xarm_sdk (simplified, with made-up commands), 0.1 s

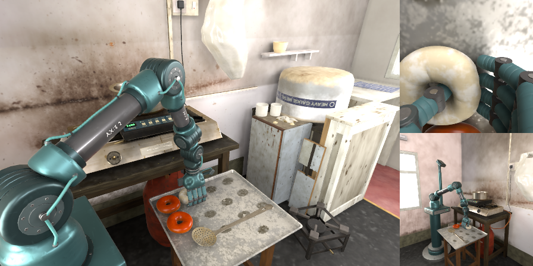R 560 145 588, 0 0 -100, -21 -98 0, 29, tips 0 -26 145, 35 20 147, 12 21 147, -12 21 147, -35 20 147. Camera 50 -498 1305, 59 69 -42, 76 -65 -1
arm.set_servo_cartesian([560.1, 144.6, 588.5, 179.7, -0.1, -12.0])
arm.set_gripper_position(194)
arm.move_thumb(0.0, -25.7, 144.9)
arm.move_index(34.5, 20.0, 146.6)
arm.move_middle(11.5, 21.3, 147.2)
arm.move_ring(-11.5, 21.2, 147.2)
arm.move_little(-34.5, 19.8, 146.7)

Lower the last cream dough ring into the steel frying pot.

arm.set_gripper_position(74)
arm.move_thumb(0.0, -21.3, 144.4)
arm.move_index(34.5, 17.5, 146.5)
arm.move_middle(11.5, 17.1, 146.7)
arm.move_ring(-11.5, 18.0, 146.6)
arm.move_little(-34.5, 16.9, 146.7)
